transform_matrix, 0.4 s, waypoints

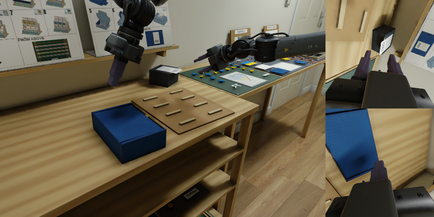R 617 -113 190, 43 -3 -90, 90 -6 43, 0. L 164 -192 146, 14 -85 -51, 14 -50 86, 40. Base. Camera 913 476 423, -57 -69 -44, -78 62 3
right matrix: 0.067 0.899 0.433 0.617 0.998 -0.060 -0.030 -0.113 -0.001 0.434 -0.901 0.190; gripper: 0.000
left matrix: 0.981 0.140 0.137 0.164 0.189 -0.496 -0.847 -0.192 -0.050 0.857 -0.513 0.146; gripper: 0.040
base: 0.000 0.000 0.000

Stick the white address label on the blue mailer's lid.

right matrix: 0.067 0.899 0.433 0.617 0.998 -0.060 -0.030 -0.113 -0.001 0.434 -0.901 0.189; gripper: 0.001
left matrix: 0.980 0.178 0.092 0.132 0.163 -0.438 -0.884 -0.248 -0.117 0.881 -0.458 0.144
